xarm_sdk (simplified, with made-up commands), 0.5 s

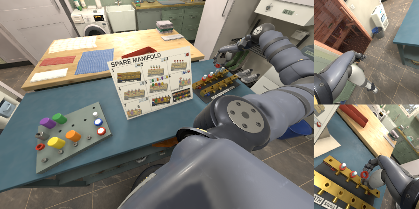R 249 -750 153, 0 0 -100, 99 -17 0, 20, tips 15 28 124, 23 64 125, 6 64 125, -10 43 56, -22 42 51. L 297 558 240, 0 0 -100, -88 -48 0, 96, tips 15 12 123, 21 -106 124, 4 -106 125, -13 -107 122, -28 -104 102. Base. Head -45 52. Camera 102 -53 521, 43 -43 -79, -71 -70 0
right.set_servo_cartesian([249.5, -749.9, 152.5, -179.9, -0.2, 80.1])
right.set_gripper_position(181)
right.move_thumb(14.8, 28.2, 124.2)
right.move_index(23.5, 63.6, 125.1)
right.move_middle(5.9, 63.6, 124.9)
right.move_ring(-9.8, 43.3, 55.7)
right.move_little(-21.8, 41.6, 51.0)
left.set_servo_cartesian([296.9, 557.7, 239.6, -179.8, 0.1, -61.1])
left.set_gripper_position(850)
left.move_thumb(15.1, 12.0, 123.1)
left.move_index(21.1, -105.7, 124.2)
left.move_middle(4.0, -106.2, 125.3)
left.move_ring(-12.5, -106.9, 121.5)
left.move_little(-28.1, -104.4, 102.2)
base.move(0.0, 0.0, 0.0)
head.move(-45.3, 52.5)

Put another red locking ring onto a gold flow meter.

right.set_servo_cartesian([245.2, -787.7, 123.2, -180.0, -0.2, 78.3])
right.set_gripper_position(44)
right.move_thumb(15.8, 40.2, 121.2)
right.move_index(22.5, 57.1, 123.4)
right.move_middle(5.7, 57.8, 122.9)
right.move_ring(-9.9, 42.8, 55.8)
right.move_little(-21.4, 41.5, 51.2)
left.set_servo_cartesian([297.0, 557.7, 239.0, -179.9, 0.1, -61.1])
